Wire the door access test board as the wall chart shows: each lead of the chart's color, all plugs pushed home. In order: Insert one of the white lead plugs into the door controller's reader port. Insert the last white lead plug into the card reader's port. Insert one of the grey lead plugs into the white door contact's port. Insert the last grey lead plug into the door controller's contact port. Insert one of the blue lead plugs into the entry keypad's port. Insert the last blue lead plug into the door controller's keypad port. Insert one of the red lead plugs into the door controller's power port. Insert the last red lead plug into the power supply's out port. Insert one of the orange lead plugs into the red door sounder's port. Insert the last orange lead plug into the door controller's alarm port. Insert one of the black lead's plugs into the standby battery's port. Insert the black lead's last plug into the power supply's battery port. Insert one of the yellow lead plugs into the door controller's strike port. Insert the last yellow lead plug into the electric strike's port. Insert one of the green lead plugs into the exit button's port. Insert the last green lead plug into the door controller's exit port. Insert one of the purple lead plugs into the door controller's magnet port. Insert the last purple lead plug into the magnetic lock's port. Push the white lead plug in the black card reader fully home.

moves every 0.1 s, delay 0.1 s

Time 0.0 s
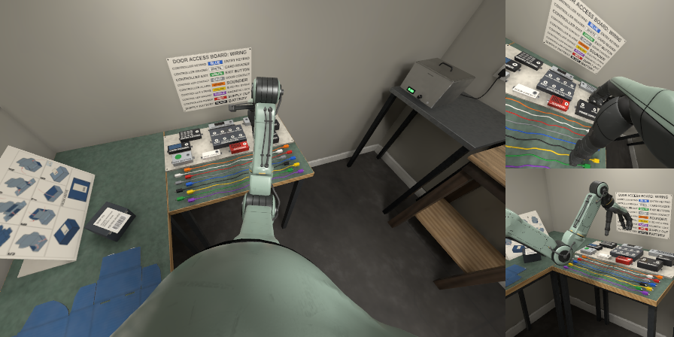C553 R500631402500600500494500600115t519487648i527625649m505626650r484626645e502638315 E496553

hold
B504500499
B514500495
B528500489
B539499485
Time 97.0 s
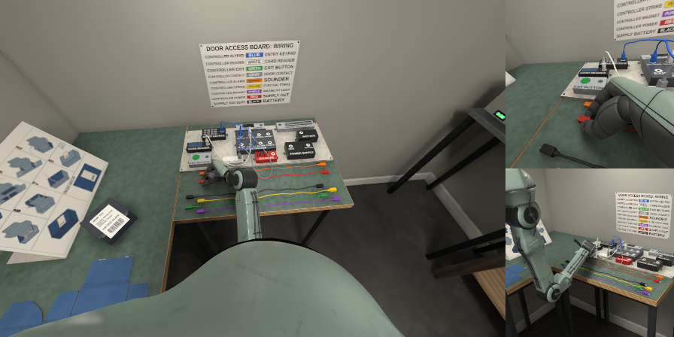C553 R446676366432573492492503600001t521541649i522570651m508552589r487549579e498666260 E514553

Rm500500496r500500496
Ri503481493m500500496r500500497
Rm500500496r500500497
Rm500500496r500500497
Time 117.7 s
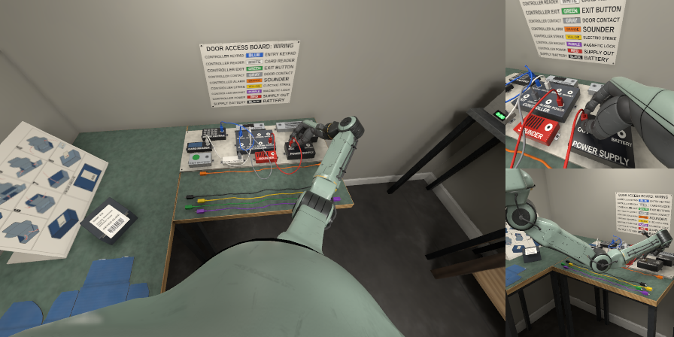C553 R545661408443582496492499600000t520543648i528569650m508554576r487552568e540632309 E514553

R497511501t505528489
R497512500
R497512500
hold
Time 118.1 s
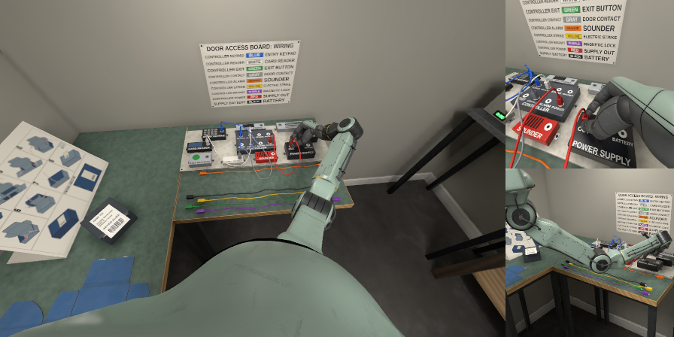C553 R545662408443582496492499600000t520543649i523569650m508554576r487552568e540632309 E514553

hold
hold
hold
hold
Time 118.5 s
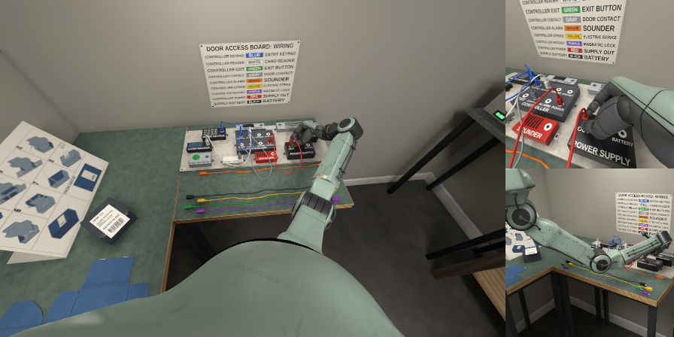C553 R545662408443582496492499600000t520543649i523569650m508554576r487552568e540632309 E514553

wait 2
R498505500t503517494i501483493
R500501500t500503499i500497499
Rt500499500i501500500
Ri501500500
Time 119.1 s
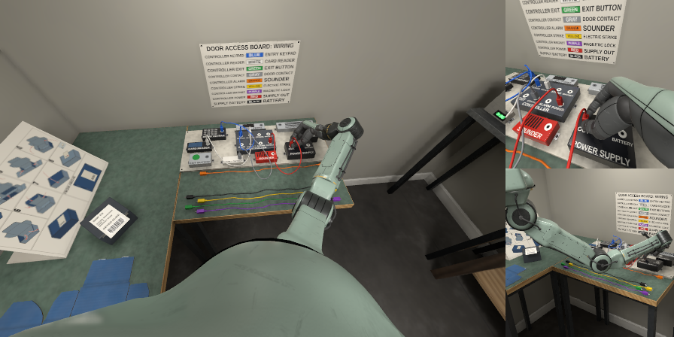C553 R545662408443582496491499600000t520543649i522570650m508554576r487552568e540632309 E514553

R499501500t501500500i500501500
Rt501499500
Rt501496500i500504500
R501499500t500493499i499507499m500499505r500498505
R506491500t500493500i498506500m500500507r500497508
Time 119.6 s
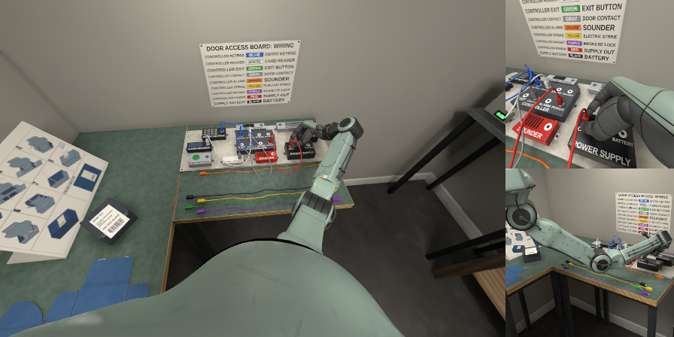C553 R545662408443582495491500600006t520539649i523574650m508554576r487552568e540632308 E514553

R512482500501500499500t499496500i498503500m500500507r500497508
R512479500502499493500t499499500m499500507r500499506
R509480499503498487500i499499500m500500503r500500504
R506480497504497484500t500501500m500500503r500500503
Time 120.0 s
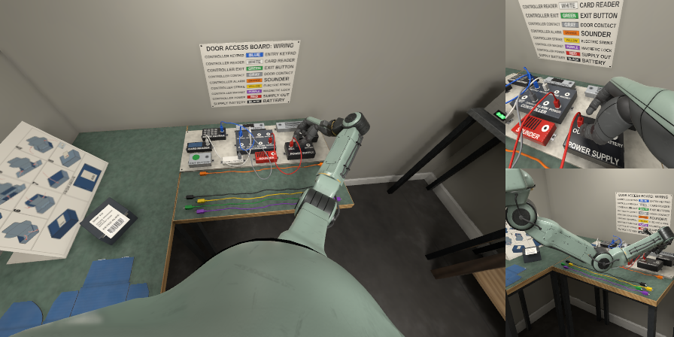C553 R550655408449586497491498600013t519534648i521578650m508553586r487549577e541630309 E514553

R504482495504497483500m500500503
R505486491504497482500
R507490488504496482500
R509493487505496482500m500500501
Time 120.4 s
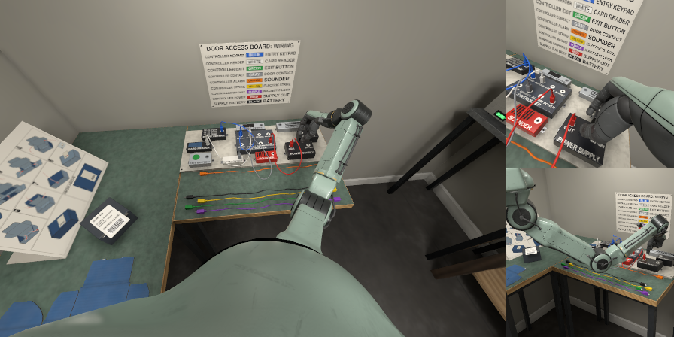C553 R554648405474596501485495599011t519535648i521578650m508553589r487548580e538634308 E514553

R509497486505497482500
R509500485504497482500
R509501485504496482500
R509502486504496483500
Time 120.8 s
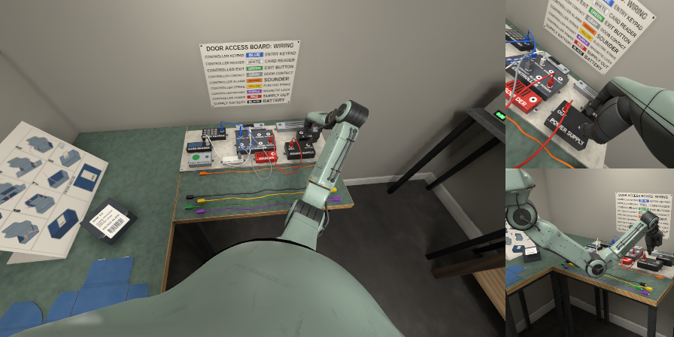C553 R558647399498600507480492598011t519535648i521578650m508553589r487549580e535639304 E514553

R509503486504497483500
R509504485504497482500
R509505485504497482500
R509506486504497482500
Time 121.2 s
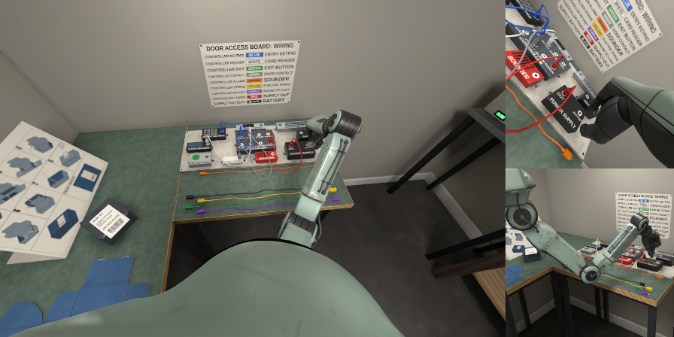C553 R563648393524596515472492596011t519535648i521578650m508553589r487548580e530646297 E514553

R510508486504497482500
R509510487505497482500
R508512488505497482500
R506515489504497482500
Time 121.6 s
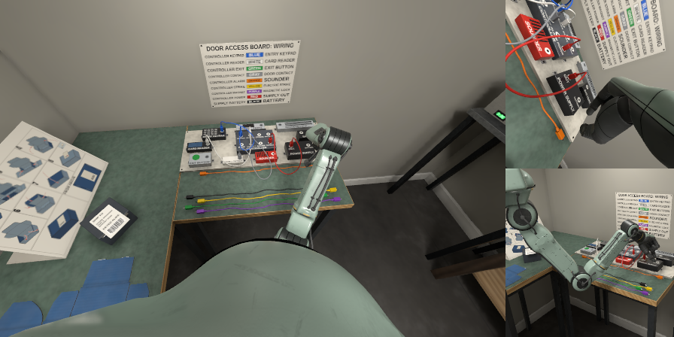C553 R569652387551583524465494594011t519535648i521578650m508553589r487548580e521656284 E514553

R504518492504497482500
R503520495505498481500
R503522496505498483500
R503523498503498489500
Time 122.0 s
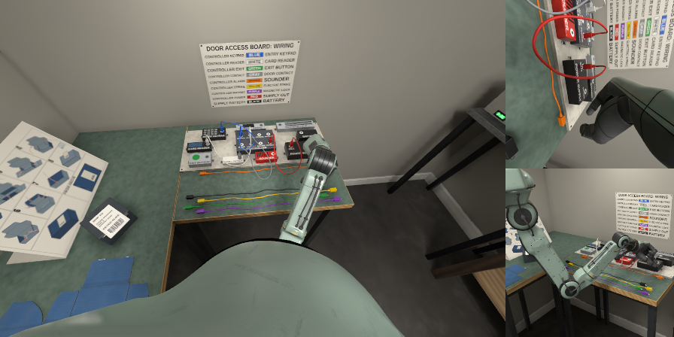C553 R572659384570564531461499592011t519535648i521578650m508553589r487548580e513662271 E514553

R505524500501499495500
R504517501
R502508501
hold
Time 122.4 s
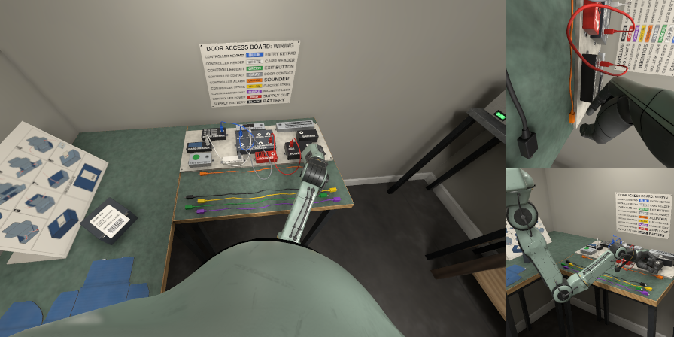C553 R574667384574558533459500591011t519535648i521578650m508553589r487548580e511663268 E514553

R500500500
hold
hold
hold
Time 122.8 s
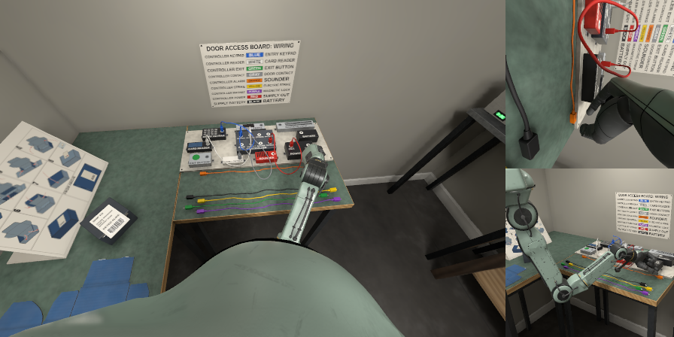C553 R574667384574558533459500591011t519535648i521578650m508553589r487548580e512663268 E514553

hold
hold
hold
R507505503501499500500
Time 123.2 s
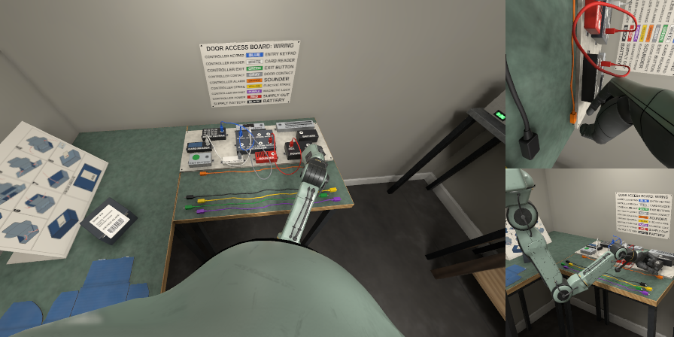C553 R574667384574558533459500591011t519535648i521578650m508553589r487548580e512663268 E514553

R514511506
R513513506
R509512504
R505510502
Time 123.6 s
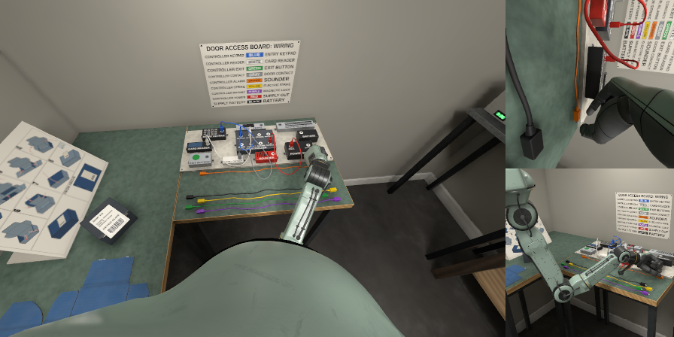C553 R578671386574558534459499591011t519535648i521578650m508553589r487548580e513663269 E514553

R502508500
R500505500
hold
R500501497
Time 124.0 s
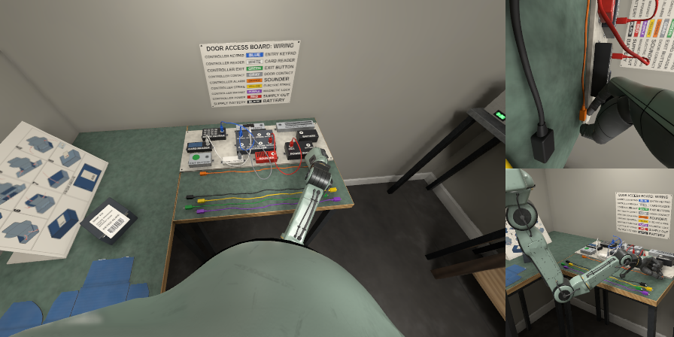C553 R580674387574558534459499591011t519535648i521577650m508553589r487548580e513663269 E514553

R500502494i500501500
R501502492
R501503492
R501503492
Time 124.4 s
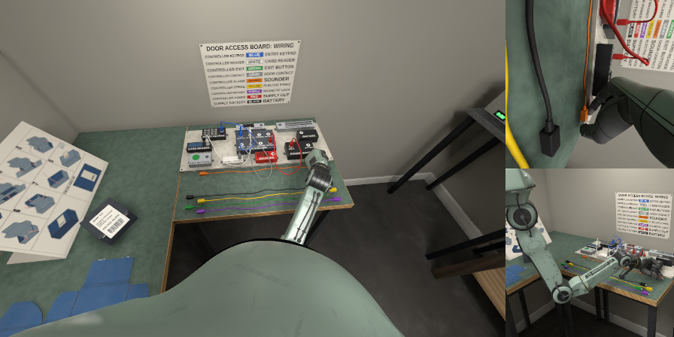C553 R580675384574558534458499591012t519535649i520579650m508553589r487548580e512664266 E514553

R501502492
R501500492
R501499493
R500493497
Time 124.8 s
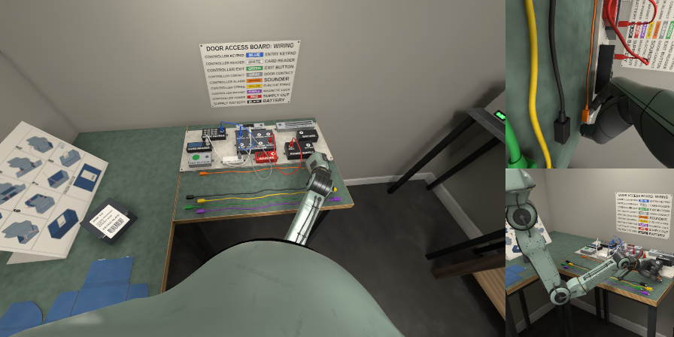C553 R580676381574558534459499591012t519535649i521578650m508553589r487548580e512664264 E514553

R498488501499501500500
R494487503499506500500
R490491504499512500500
R487495504499515500500
